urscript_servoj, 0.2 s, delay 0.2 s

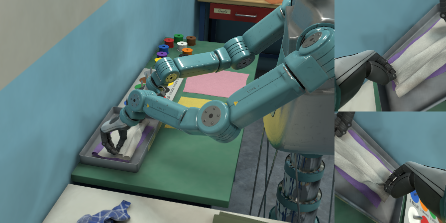R joints 44 8 -48 67 8 -65 46, 580 -94 32, -3 0 -100, 100 -5 -3, 0, tips 18 40 122, 21 55 123, 4 46 125. L joints 51 11 -55 58 20 -57 40, 607 107 34, -4 0 -100, -100 5 4, 0, tips 17 -42 123, 21 -54 125, 5 -47 125. Torso joints 389. Base. Camera 229 1361 917, 15 -86 -49, -98 -18 2
servoj([0.7595, 0.1451, -0.8340, 1.1708, 0.1442, -1.1423, 0.8112]) # right
rq_move(255) # right
set_thumb([0.018, 0.040, 0.122]) # right
set_index([0.021, 0.055, 0.123]) # right
set_middle([0.004, 0.046, 0.125]) # right
servoj([0.8889, 0.1882, -0.9548, 1.0200, 0.3565, -0.9944, 0.7059]) # left
rq_move(255) # left
set_thumb([0.017, -0.042, 0.123]) # left
set_index([0.021, -0.054, 0.125]) # left
set_middle([0.005, -0.047, 0.125]) # left
set_torso([0.389])
set_base([0.000, 0.000, 0.0000])

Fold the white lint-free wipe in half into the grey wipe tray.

servoj([0.7491, 0.1625, -0.8320, 1.2366, 0.1257, -1.1702, 0.8248]) # right
set_thumb([0.017, 0.047, 0.119]) # right
set_index([0.020, 0.052, 0.122]) # right
set_middle([0.005, 0.041, 0.122]) # right
servoj([0.8920, 0.1987, -0.9670, 1.0487, 0.3366, -0.9931, 0.7326]) # left
set_thumb([0.017, -0.058, 0.116]) # left
set_index([0.020, -0.040, 0.119]) # left
set_middle([0.005, -0.041, 0.121]) # left
